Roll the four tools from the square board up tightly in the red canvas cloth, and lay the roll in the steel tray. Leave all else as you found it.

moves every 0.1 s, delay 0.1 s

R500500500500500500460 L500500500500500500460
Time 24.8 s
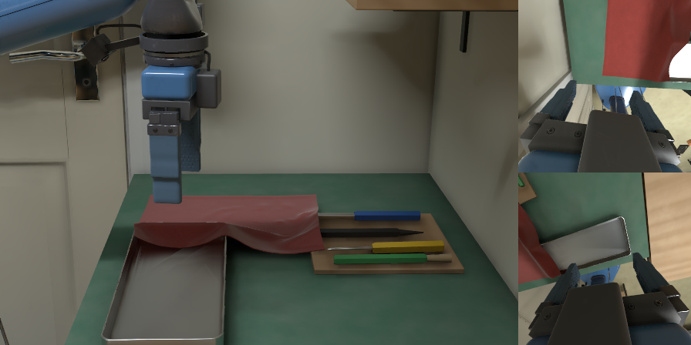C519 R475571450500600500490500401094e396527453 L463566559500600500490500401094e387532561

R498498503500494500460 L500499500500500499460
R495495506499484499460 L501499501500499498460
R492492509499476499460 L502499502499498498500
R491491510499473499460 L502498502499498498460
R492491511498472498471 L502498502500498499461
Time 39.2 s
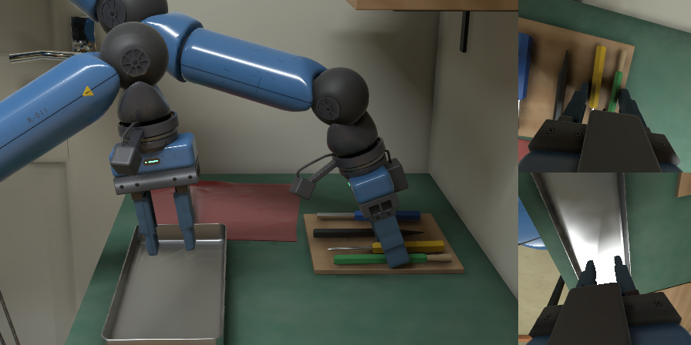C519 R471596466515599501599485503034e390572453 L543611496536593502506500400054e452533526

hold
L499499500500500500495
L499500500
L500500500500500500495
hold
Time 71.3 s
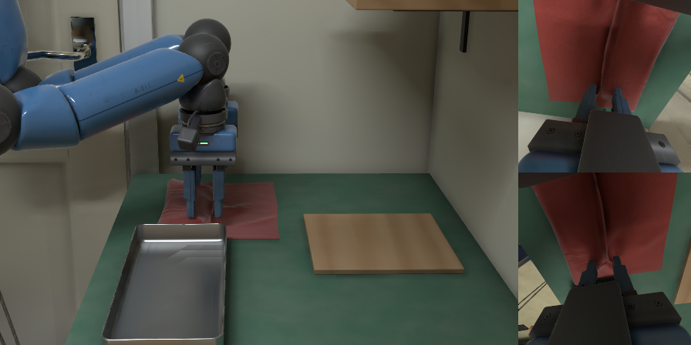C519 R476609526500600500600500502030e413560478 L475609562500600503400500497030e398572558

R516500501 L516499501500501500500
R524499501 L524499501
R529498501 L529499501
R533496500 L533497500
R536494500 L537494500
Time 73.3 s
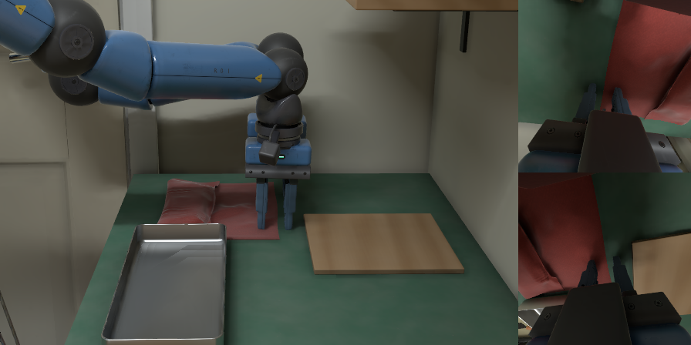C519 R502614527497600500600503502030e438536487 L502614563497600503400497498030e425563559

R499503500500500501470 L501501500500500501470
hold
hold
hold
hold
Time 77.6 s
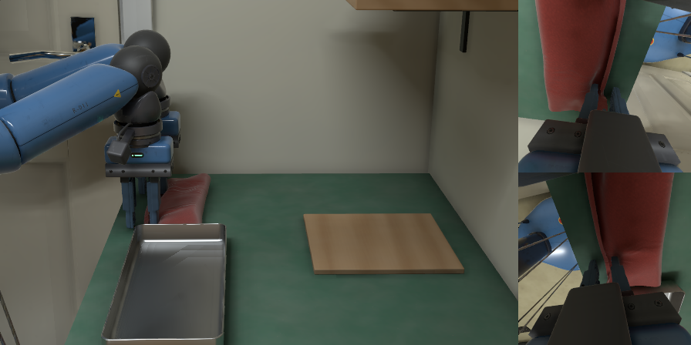C519 R452613526500600500600500503024e396568470 L451613562500600503400500497024e373572557

R507480496500501498500 L509479505504500497500
R513482491499501496540 L516483509507500495540
R520488486499501494540 L522490512510501494540
R525495483500501492540 L525495514512501494540
R523498484500501493540 L524497513512500494540
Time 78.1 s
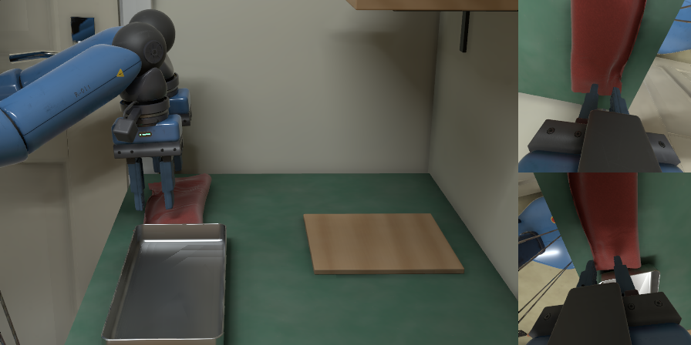C519 R459605521507600500600493501040e398568470 L459604567508598516400508499024e378573557

R517499487500501495540 L520497511510500495540
R509499493500500497532 L511498507506500497540
L503499502502500499535
hold
hold
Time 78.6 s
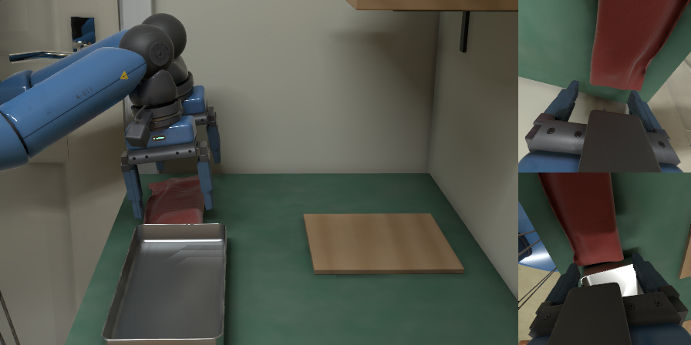C519 R466604517514599500599486501093e398568468 L466603571513595528401514500093e383573557

hold
hold
R499505501500500506500 L499505501501500505500
R499510502500501511500 L498510502501500510500
R501514502500501509500 L499514502501500510500
R501517501500500506500 L499517501501500507500
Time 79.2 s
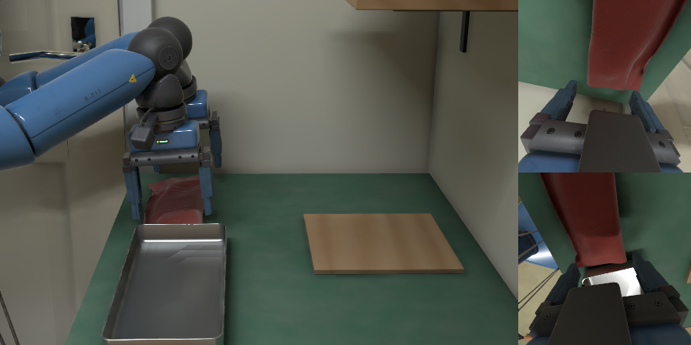C519 R465607517506600500600494500093e401567470 L465605571506596528400506500093e386573557

R500516500 L499517500
R499514500 L499514500
R498509500 L499508500
R499503500
hold
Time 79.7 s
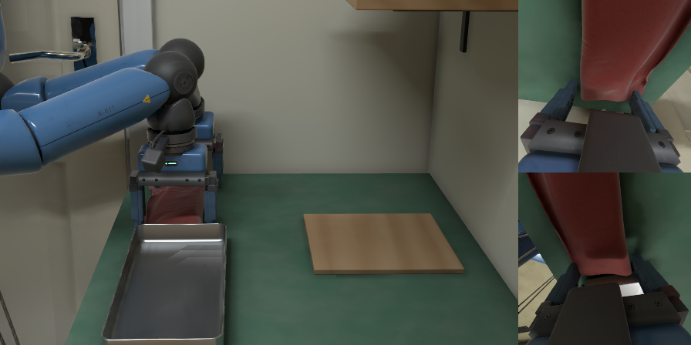C519 R466614518500600500600500500093e402566470 L465613572500596529400500500093e387573557

R500501500500500500496 L500500500500500500496
hold
hold
R500501500500500499496
hold
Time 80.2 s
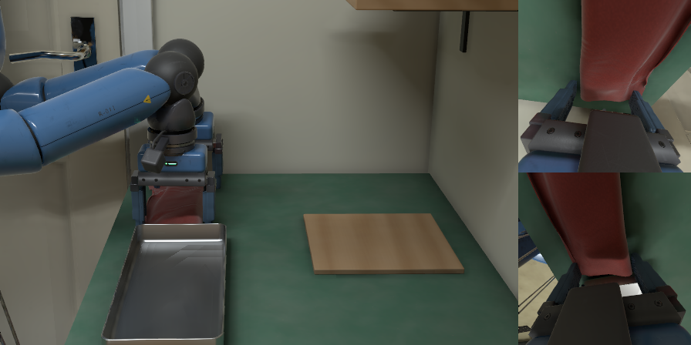C519 R465614518499600500600501500089e402566470 L465613572500596529400500500093e387573557

R501501500500500500496 L500500500500500500496
hold
R501501500500500499496 L501500500500500500496
hold
R501501500500500499496 L500500500500500500496
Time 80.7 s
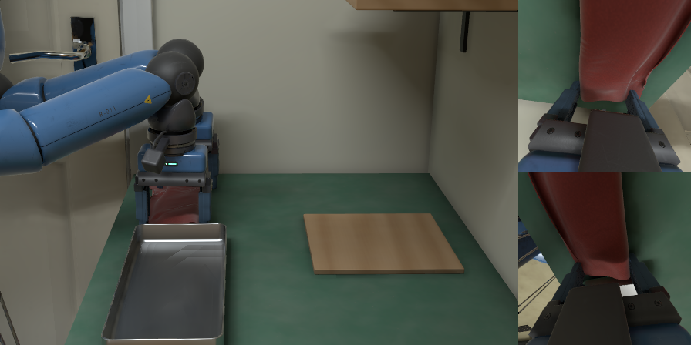C519 R465614518499600500600501500078e402566470 L465613572500596529400500500081e387573557

hold
R501501499499500499496 L500500500500500500496
hold
R501501500500500499496 L501500500500500500496
hold
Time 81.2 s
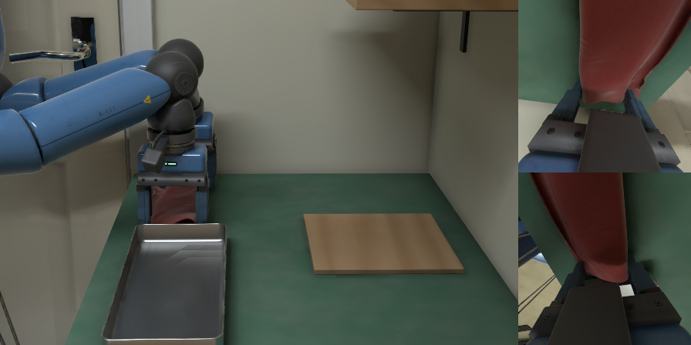C519 R465614518499600500600501500071e402566470 L465613572500596529400500500073e387573557

R502501500500500499496 L500500500500500500496
L500500500
R501501500500500499496 L500500500500500500496
hold
R501501499500500499496 L501500500500500500496
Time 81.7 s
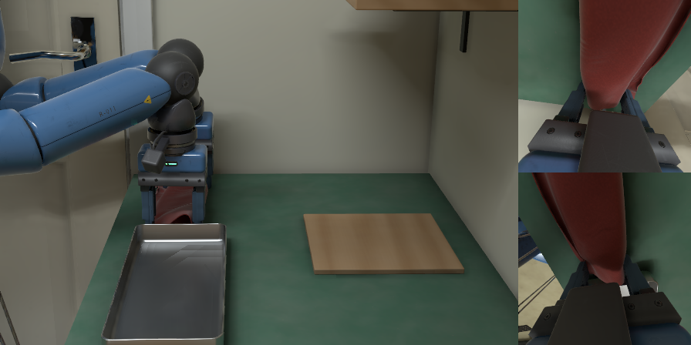C519 R465614518499600500600501501060e402566470 L465613572500596529400500500061e387573557

hold
R501501500499501499496 L500500500500500500496
hold
R501501500500500499496 L500501500500500500496
hold
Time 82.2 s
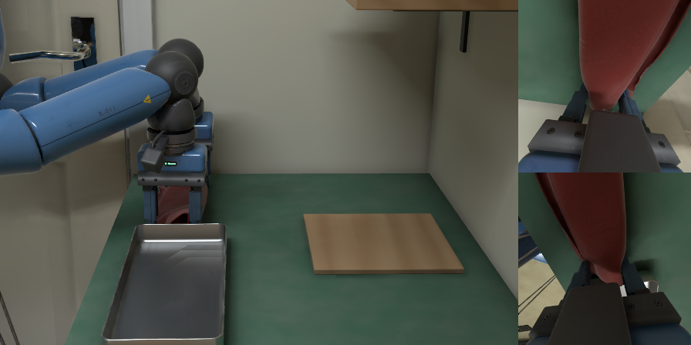C519 R465614518499600500600501500053e402566470 L465613572500596529400500500053e387573557

R501501499500500499496 L501500500500500500496
hold
R502501500500500499496 L500500500500500500496
L500500500
R501501500499500499496 L500500500500500500496
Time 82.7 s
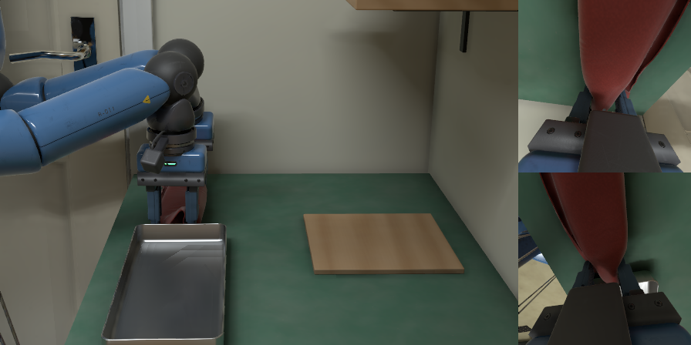C519 R465614518499600501600501500042e402566470 L465613572500596529400500500041e387573557

hold
R501501499500500499496 L501501500500500500496
hold
R502501500500500499496 L500500500500500500496
hold
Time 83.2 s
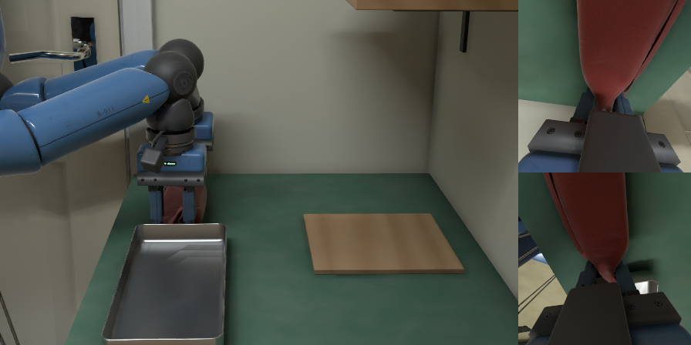C519 R465614518500600500600500500035e402566470 L465613572500596529400500500034e387573557

R501501500500500500496 L501500500500500500496
hold
R501501499499501499496 L501500500500500500496
hold
R501501500500500499496 L500500500500500500496
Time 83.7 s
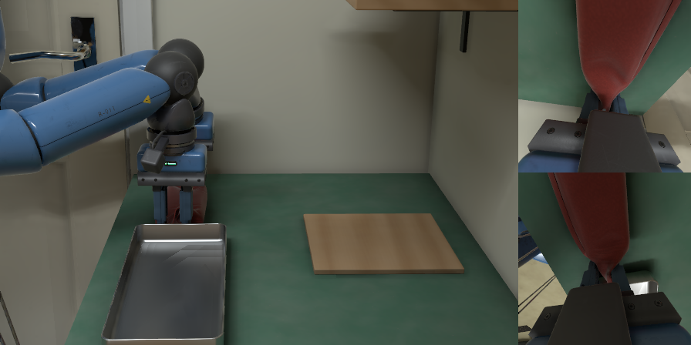C519 R465614518499600500600501500024e402566470 L465613572500596529400500500022e387573557

hold
R501501499500500500496 L500501500500500500496
hold
R501502500500500499496 L500500500500500500496
hold
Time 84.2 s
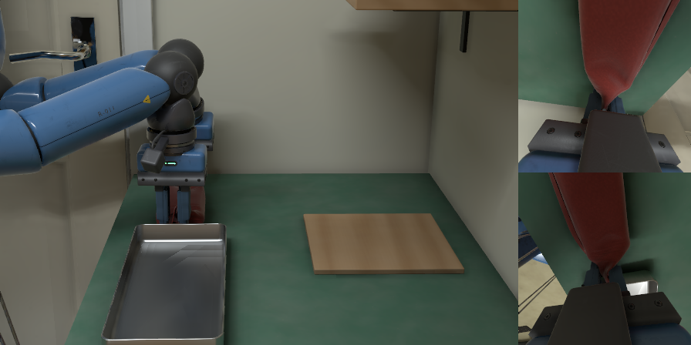C519 R465614518499600501600501500018e402566470 L465613572500596529400500500015e387573557

R501501499499500500496 L500500500500500500497
hold
R501502500500500499497 L501501501500500500497
R501502500500500499500
R501502500500500500497 L500500500
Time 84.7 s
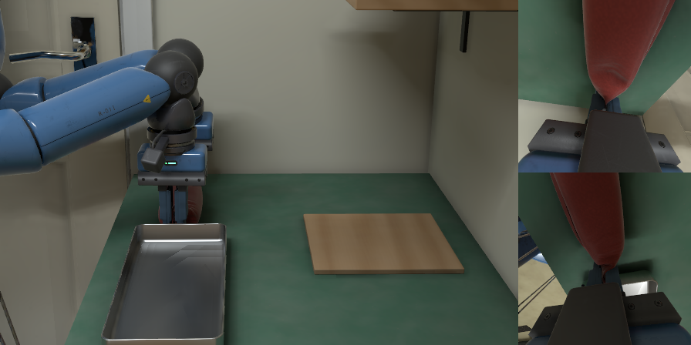C519 R465614518500600500600500500009e402566470 L465613572500596529400500500007e387573557

hold
hold
hold
hold
hold
hold
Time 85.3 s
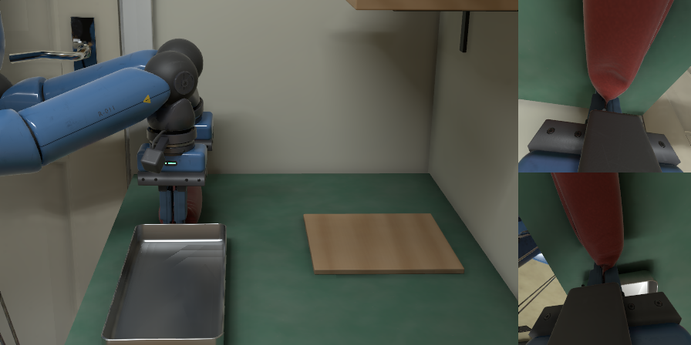C519 R465614518499600501600501500008e402566470 L465613572500596529400500500007e387573557

L501501500
hold
L501501501
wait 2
R501488500499500495500 L501487500500500496500
R501473500499500490500 L502473500500500492500
R499464500500500489500 L501465500500500489500
R498461498500500488500 L499462499500500488500
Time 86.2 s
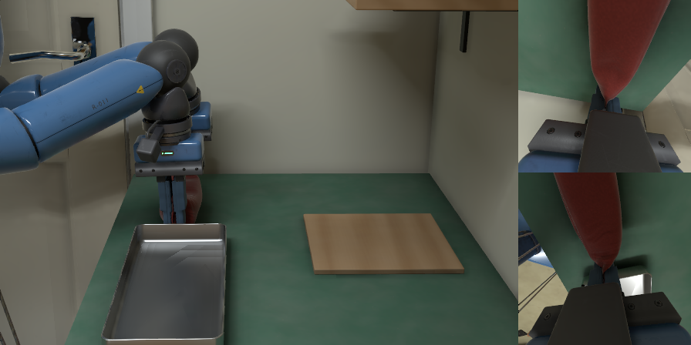C519 R466609518506600500600494501007e400567470 L466608572506596529400506500007e385573557

R500462493500500487500 L500463494499500488500
R502467486500500487500 L502467487498500488500
R505480472499500488500 L505481472497501488500
R508493460499500490500 L507494459496502489500
R508501453500500491500 L507500453496502490500
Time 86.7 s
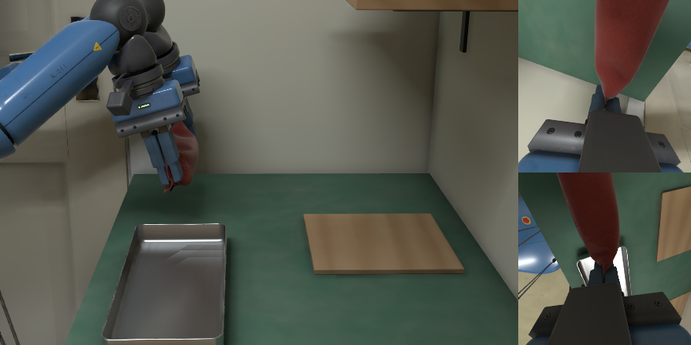C519 R466591511530596500596470500007e394570465 L467590565528592526404529500007e380573558

R508503452500499491500 L507503452495502491500
R508503452500499491500 L507504452494502491500
R508503453500500490500 L507504453494502491500
R507503454499500490500 L507504453495503491500
R507503454499499491500 L507504453495503491500
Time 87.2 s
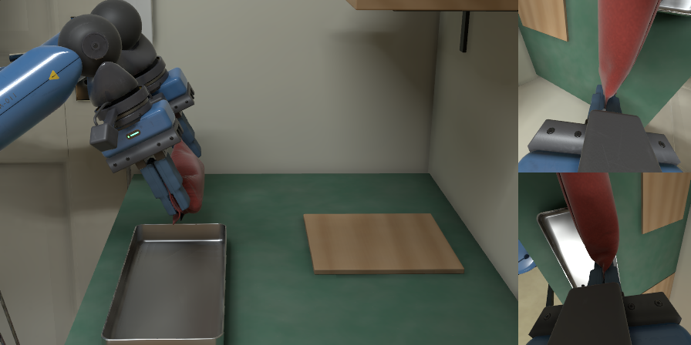C519 R472592482547588502588453501007e376573450 L471592537547587517412547500007e379573560

R508503453500499491500 L507504452494502491500
R508503452500500491500 L507504452494502491500
R508502453499500491500 L507503452495503491500
R507502455499500491500 L507503454495503491500
R506502461500500492500 L506503460495502493500
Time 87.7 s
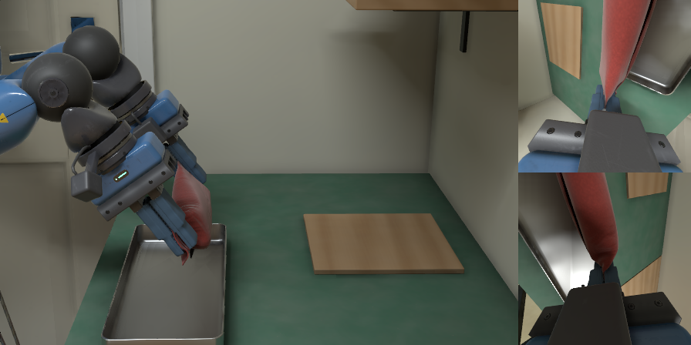C519 R477594456561579502579439503007e365572449 L476593510561579507421562499007e384573557

R505501470500500494500 L504502469496501494500
R503500483 L502501483
L501500495499501499500
R500499500499500499500
L500500501
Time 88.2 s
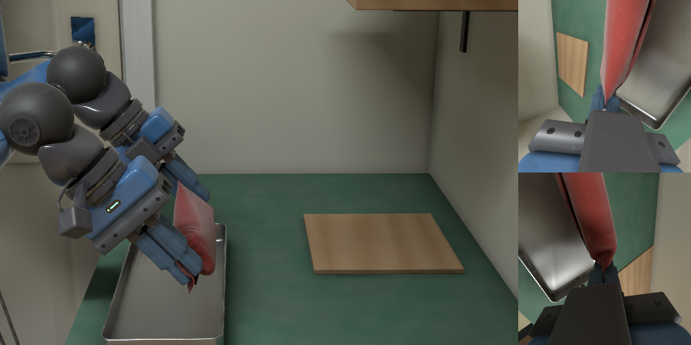C519 R479594445566575503575434502007e363572451 L477594499567574502426567497007e386573555

hold
R500500500
hold
L500500500
hold
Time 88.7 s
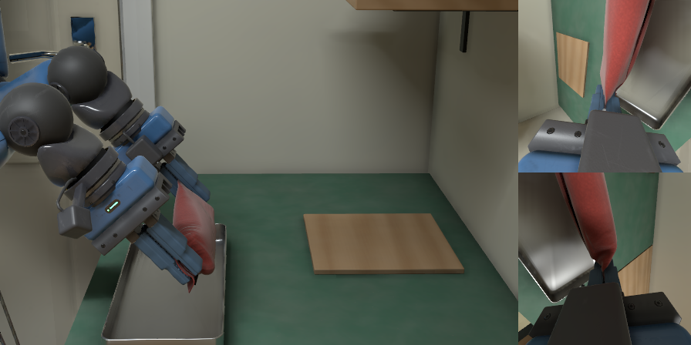C519 R479595445567574502574433503007e363572451 L477594500567574502426567498007e386573555

hold
hold
R499509499500500498500 L500509499500500498500
R499518499500500496500 L499518498500500496500
R498521499501501496500 L498521499500500496500
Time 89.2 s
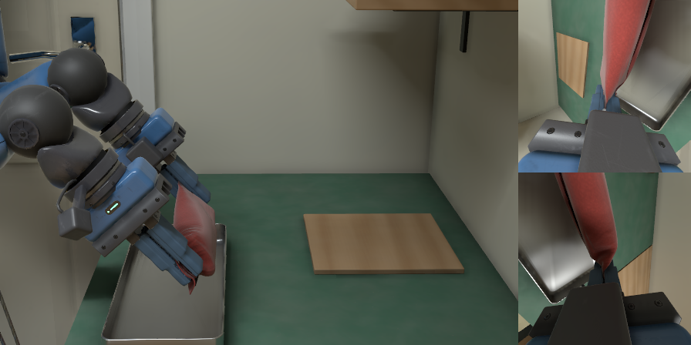C519 R479597445568573502573432503007e360572451 L478597499568573502427568498007e385573556

R496520499 L497519499500500497500
R493518499500500499500 L493518500
R491515499 L490515500
R488511499 L489511500
R486507500 L487508500
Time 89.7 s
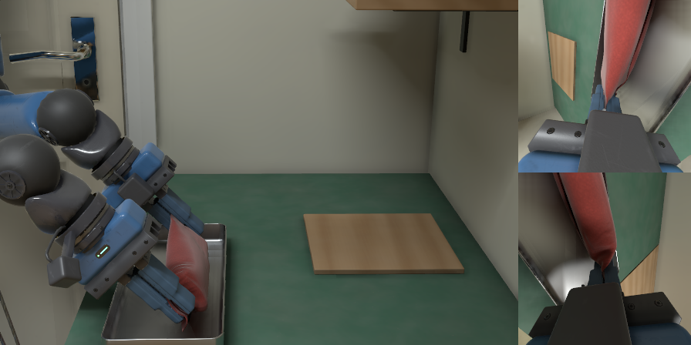C519 R476607445570571502571430502007e356571452 L475606499571571502429571498007e382573559

R486505500 L486505500
R487504500 L487504500
R492502500 L492503500
hold
hold
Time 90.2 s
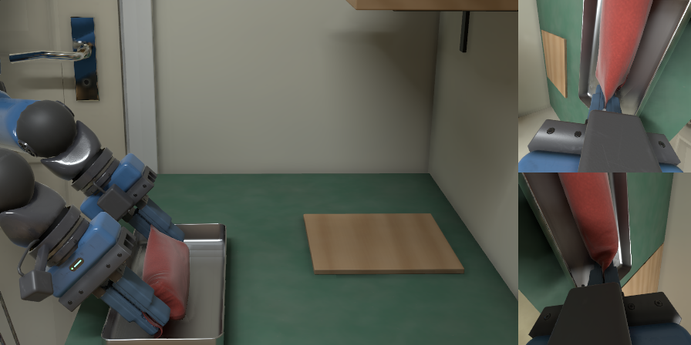C519 R470610445570571502571429502007e349569453 L468610499571571502429571498007e380573562

hold
hold
hold
L499499500
hold
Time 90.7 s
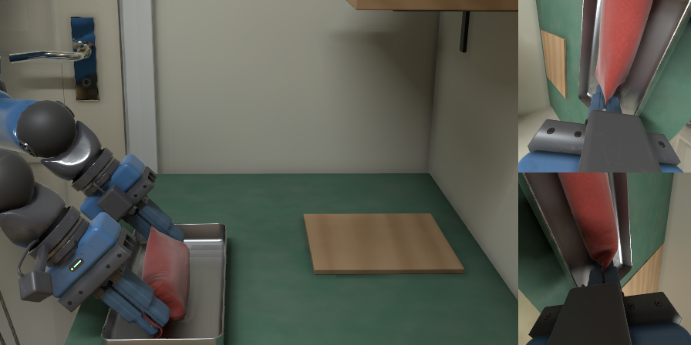C519 R470610445570571502571430502007e349569453 L469610499571571502429571498007e380573562

L499499500
hold
hold
R500500500500500500517 L500500500500500500517
hold
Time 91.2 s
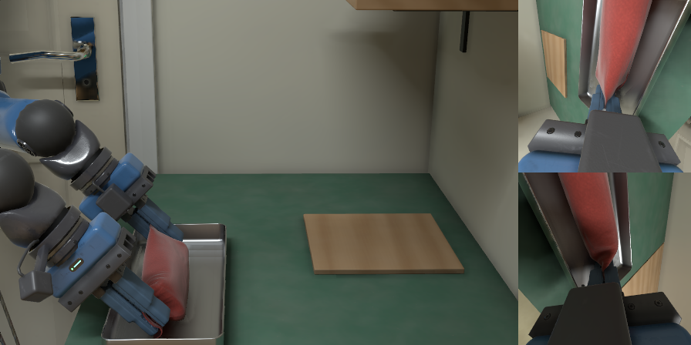C519 R470610445570571502571430502007e349569453 L468609499571571502429571498007e380573562

hold
hold
hold
hold
R499500500 L499499500
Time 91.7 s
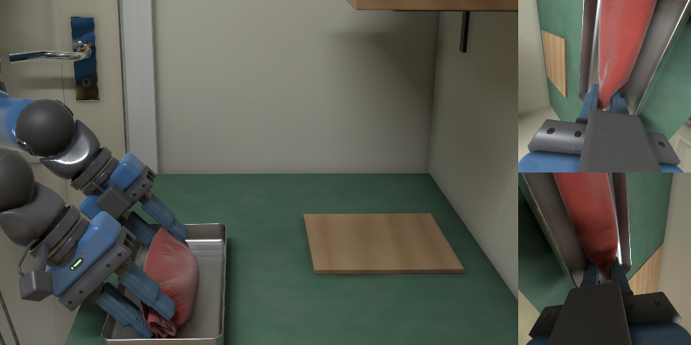C519 R470609445571571502571429502024e349569453 L468609499571571502429571498023e380573562

R493494500 L494493500
R487486500 L488486500
R485482500 L485481500
R485480500 L484480500
R487476500 L487477500
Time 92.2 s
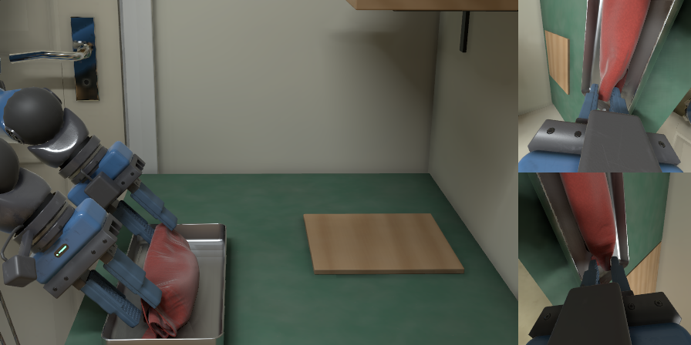C519 R465605444570571502571430502024e345568454 L464604498571571502429571498024e379573564

R491471500500500500536 L491471499500500500536
R494465500 L494465499
R495462500 L495461500
R496466500 L496466500
R497474500 L497475500
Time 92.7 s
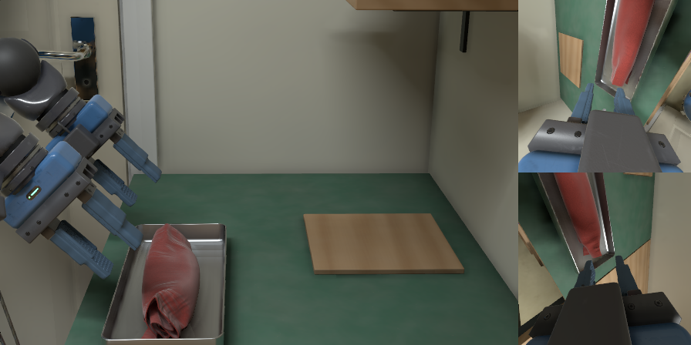C519 R460587444570571502571430502045e342567455 L458587498571571502429571498045e380573563

R498486500 L498486500
hold
hold
hold
hold
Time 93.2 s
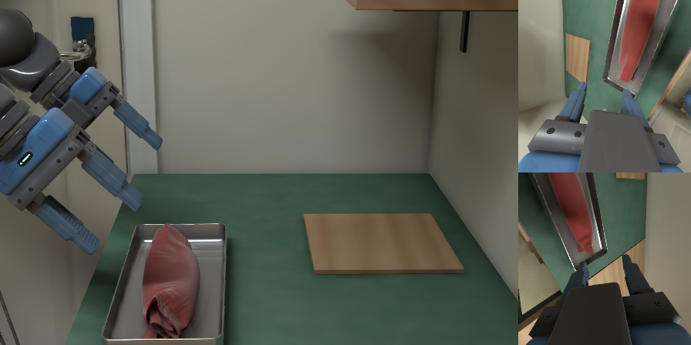C519 R459580444570571502571430502060e344567455 L457580498571571502429571498060e382573560

hold
hold
hold
hold
hold
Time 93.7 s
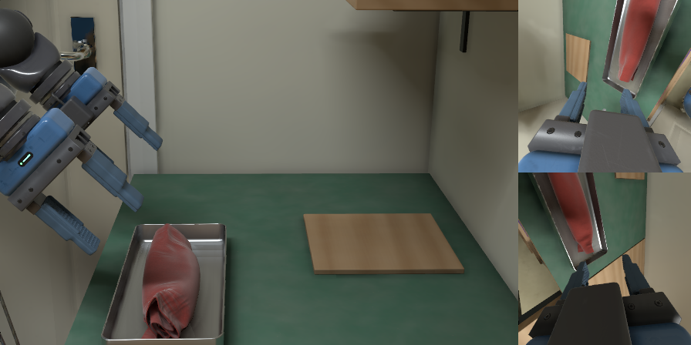C519 R459580444570571502571430502060e344567455 L458580498571571502429571498060e382573560

hold
hold
hold
hold
hold
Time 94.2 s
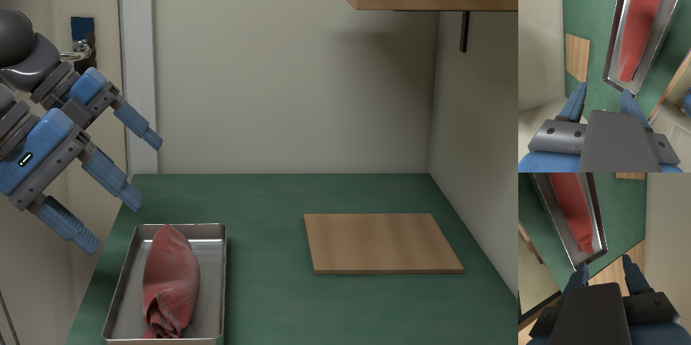C519 R459581444570571502571430502060e344567455 L458580498571571502429571498060e382573560

hold
hold
hold
hold
hold
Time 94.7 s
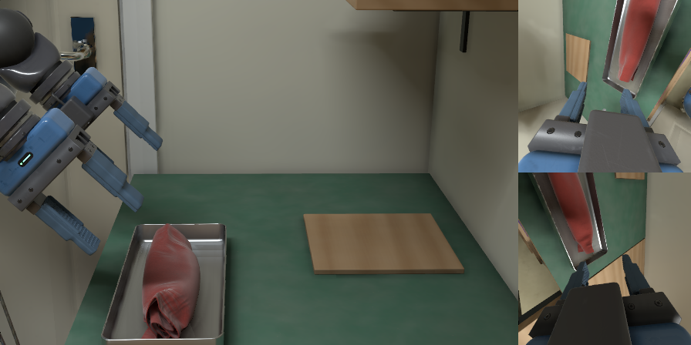C519 R459581444570571502571430502060e344567455 L458580498571571502429571498060e382573560

done
